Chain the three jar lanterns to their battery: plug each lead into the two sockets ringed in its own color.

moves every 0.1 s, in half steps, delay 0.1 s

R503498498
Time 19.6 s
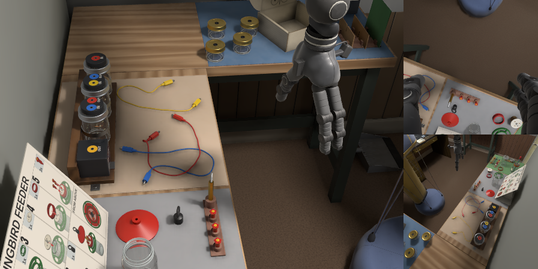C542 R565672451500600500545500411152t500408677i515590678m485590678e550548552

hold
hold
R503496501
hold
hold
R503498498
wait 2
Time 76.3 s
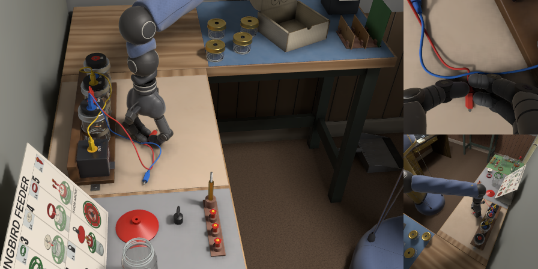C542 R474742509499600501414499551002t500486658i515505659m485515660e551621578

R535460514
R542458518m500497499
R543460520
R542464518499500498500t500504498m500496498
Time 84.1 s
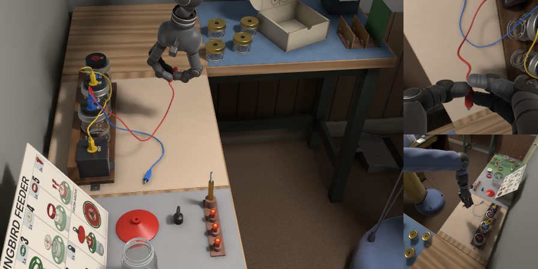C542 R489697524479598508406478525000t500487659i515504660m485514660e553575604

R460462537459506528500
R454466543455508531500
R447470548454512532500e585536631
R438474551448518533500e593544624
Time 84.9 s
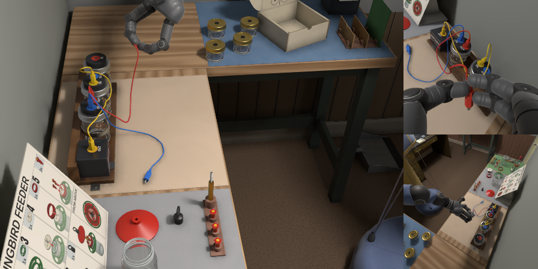C542 R464685542437566460428470563000t500487659i515504660m485514660e584588654

R434504549446526534500e514546510
R435508546449526535500
R441512542454524532500
R457514530466518524500
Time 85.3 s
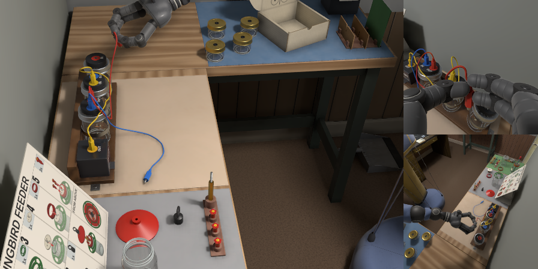C542 R449685552417534455448484584000t500487659i515504660m485514660e588596657

R473512517477512517500e484560475
R477510512484510515500e491566478
R478512514484510515500e491572475
R475510513482510513500e494570475
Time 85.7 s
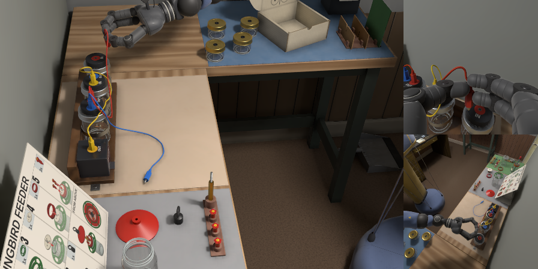C542 R441688556411517459457493590000t500487659i515504660m485514660e586607654

R471516514484510512500e496578472
R466520514486510511500e495582465
R471522514489508509500e496572467
R482516509494504506500
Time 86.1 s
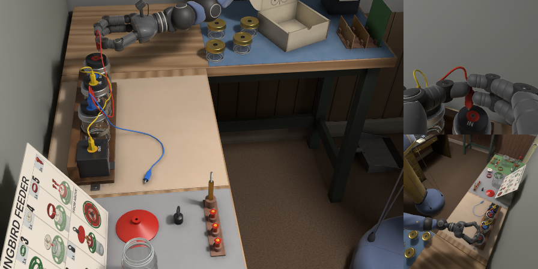C542 R434692560407506463463500593000t500487659i515504660m485514660e586622649

R495506503498502504500
R500498500
hold
hold
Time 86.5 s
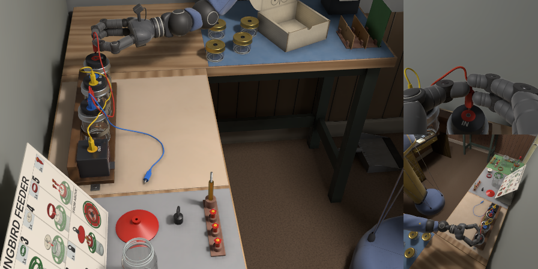C542 R432694561407503464464501593000t500487659i515504660m485514660e586627646

hold
hold
hold
R502494499
hold
R502494499
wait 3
R503500498
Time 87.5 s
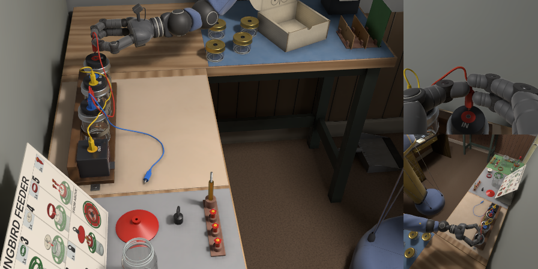C542 R432694561407503464464501593000t500487659i515504660m485514660e585627646

R502502499
R502504499
R502506499
R503508498
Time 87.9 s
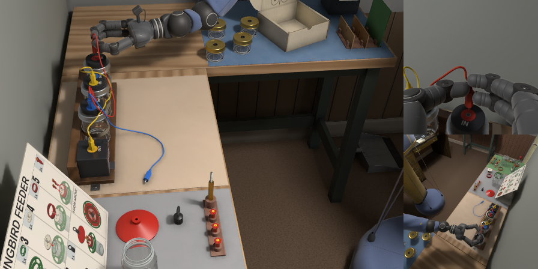C542 R432695561407503464464501593000t500487659i515504660m485514660e585628645

R504506500
R503506501
R503506501
R504506500e502520492
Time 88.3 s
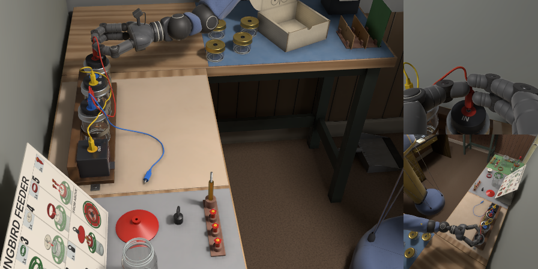C542 R432697561407503464464501593000t500487659i515504660m485514660e585629645

R504508500e505524492
R504510500e505524492
R503512498503500501500e505524492
R503514498e505526492
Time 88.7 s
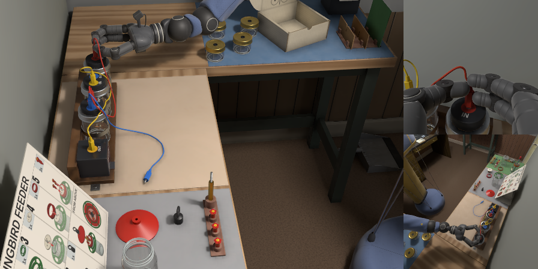C542 R432699561407503464464501593000t500487659i515504660m485513660e586632644

R506516498e505526492
R506520498e506528491
R503516498e502524489
R506520498e501520490
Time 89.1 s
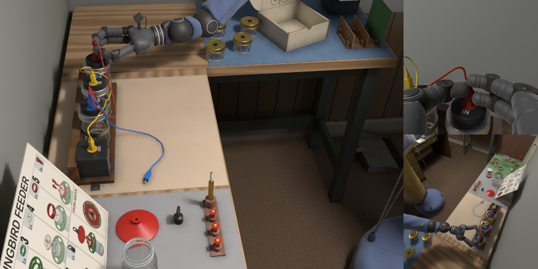C542 R432700561407503465465500594000t500487659i515504660m485513659e587636644

R507522500
R507526500
R502498499
hold
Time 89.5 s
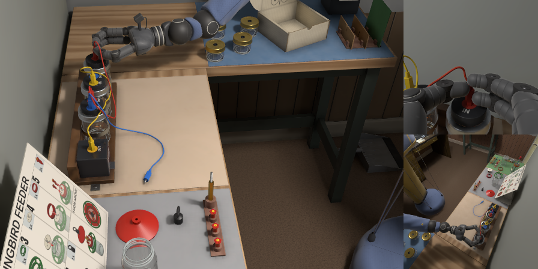C542 R432701561406503465465500594000t500487659i515504660m485513660e588637643

hold
hold
hold
hold
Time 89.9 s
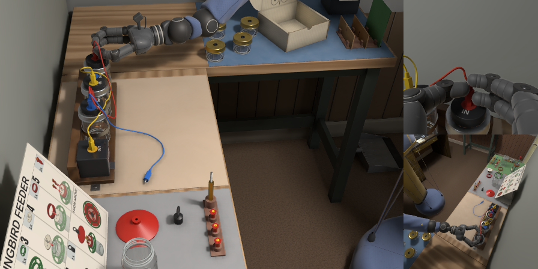C542 R432700561407504465465500594000t500487659i515504660m485513659e588636644

R506498498504500502500t500505497i500498498m500496499
R507496500t500499498i500506499m500501500
R507496500t500492499i500513499m500507500
R510496501t500490501i500517501m500510501
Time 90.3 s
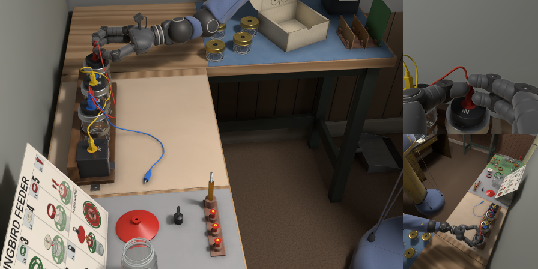C542 R432700561406504465465498594002t500485659i515507659m485513659e588636645

R518494503503500501500t500491500i500514501
R527490505506498501500i500508501
R541486505509498504500t500499500
R553482505515498505500
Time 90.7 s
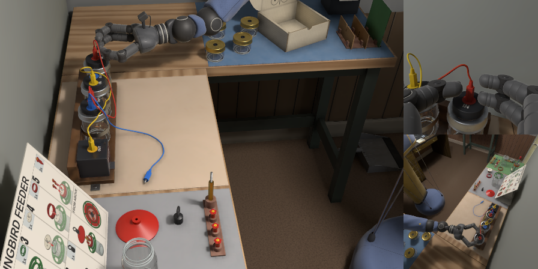C542 R436700562407504464464496593024t500476658i515522660m485522660e590634647

R559478496531492504500e514458534
R557472485548486505500e512440537
R550472466568478507500e510434534
R544476451585470508500e505438527
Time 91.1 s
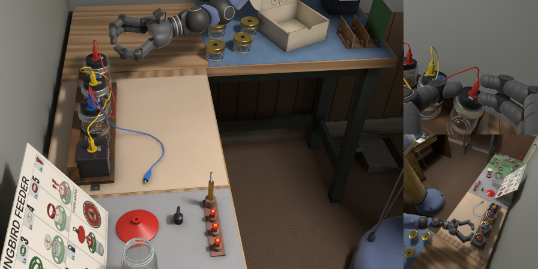C542 R448696560409511460459469586024t500476659i515523660m485523660e593625655

R537478439595464511500e498444515
R534486434598458513500e488450503
R531490429598452513500
R528492428596448513500
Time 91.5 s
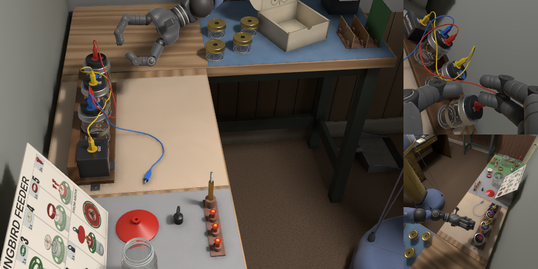C542 R456694547419533452448421534024t500476659i515523660m485523660e593613659

R527496426594444514500
R525500427592440515500
R526502425588436513500e441476445
R526504422586434512500
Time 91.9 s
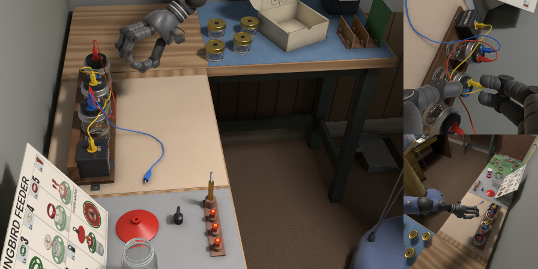C542 R461695532433558453461419456024t500476659i515523660m485523660e587608654

R523506421583430511500
R524510418581426508500
R524514418577424506500e415470384
R523518417573420503500e414466368
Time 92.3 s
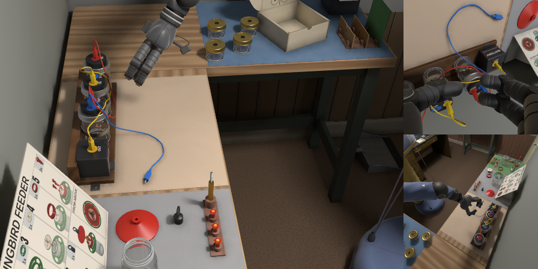C542 R466698516450578463505460409024t500476659i515523660m485523660e572603638

R521522421567420498500e419464362
R521524421560420493500e425482348
R518528424553422490500
R519534429547422484500
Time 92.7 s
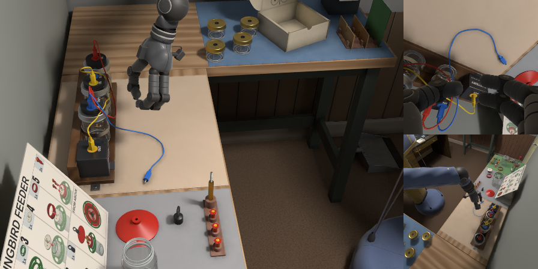C542 R471704500469592478559501419024t500476659i515523660m485523660e557597612

R519542433540424482500
R518544434533428481500
R516554440528434480500
R515562445520446483500
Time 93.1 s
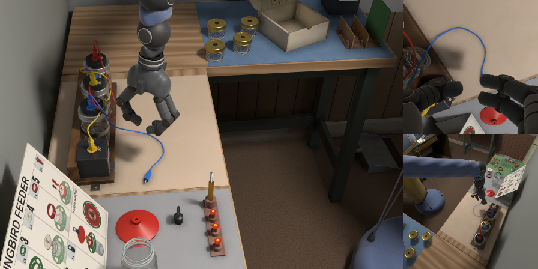C542 R475714487489599493593507464024t500476659i515523660m485523660e547594580

R514570451515458486500e495534366
R512568466509476492500e502534399
R508558476503490498500e505540437
R505538490e503532463
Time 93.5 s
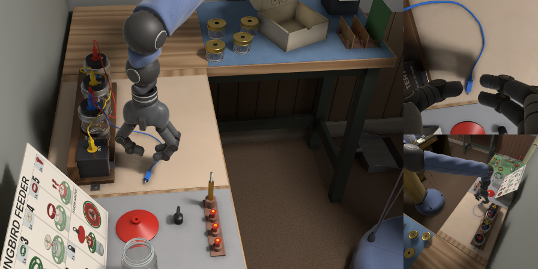C542 R477729479500600501600500490024t500476659i515523660m485523660e545599555

R507528496e502530477
R502508499e501514483
Re500510486
hold
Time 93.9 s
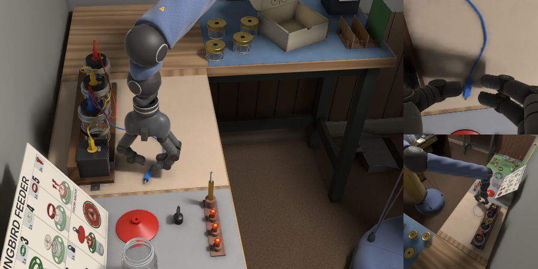C542 R477734478500600500600500491024t500476659i515523660m485523660e546603551

hold
hold
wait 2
R504496502
hold
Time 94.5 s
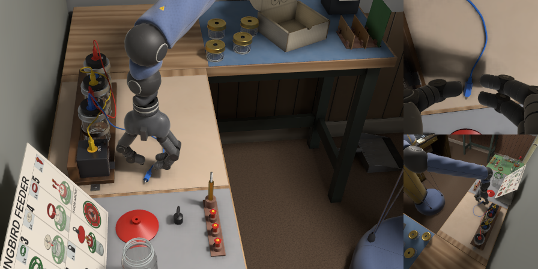C542 R477734478499600500600501491024t500476659i515523660m485523660e546603551

hold
hold
R502504499t500502499i500499499m500499499
R501510497500498500500t500504498i500497499m500497499
R501518497t500502499i500499499m500499499
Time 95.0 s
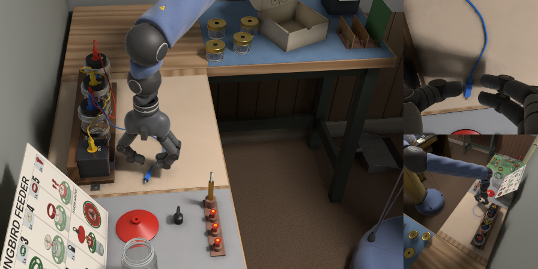C542 R477735478499600500600501491023t500477659i515523660m485523660e546603551

R501522497t500503499i500498499m500498499
R503524498499500498500t500504499i500497499m500497499
R503520498t500505498i500496499m500496499
R502512499
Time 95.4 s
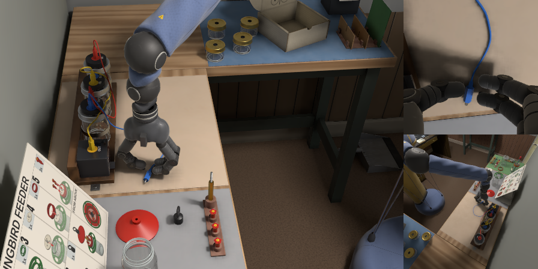C542 R477740478500600500600500491017t500481657i515520659m485520659e546607549

R502506499t500496501i500501501m500501501
R503502501t500495503
hold
Rt500498501
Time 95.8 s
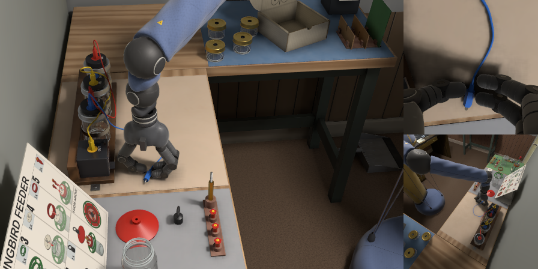C542 R477742477501600500600499491016t500480658i515519659m485519659e547608548

hold
Rt500505500i500497501m500496501
Rt500506500i500496500
Ri500495500m500495500
Rt500504500i500495500m500494500
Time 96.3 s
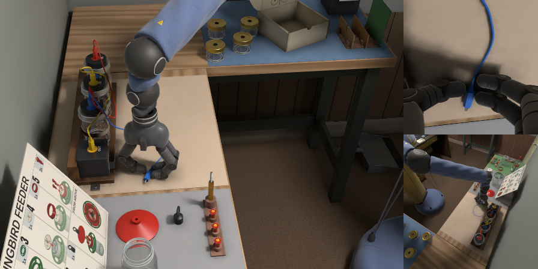C542 R477742477500600500600500491013t500482659i515518660m485517660e547608548

Rt500503500i500495500m500495500
Rt500498500i500495500m500499500
Ri500495500
Ri500495500
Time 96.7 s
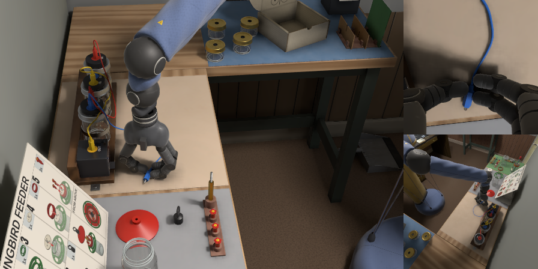C542 R477742477500600500600500491006t500485659i515512660m485514661e547608548

R503500498i500495500
Ri500495500
R504500500i500495500m500501500
Rt500503499i500499499m500498499
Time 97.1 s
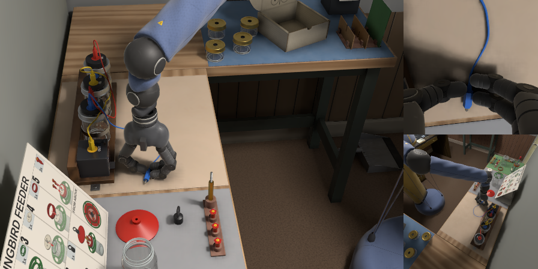C542 R477742477500600500600500491005t500482659i515507660m485514660e547608548

Rt500505498i500499498m500497498
R503498501m500496499
Ri500499499
hold
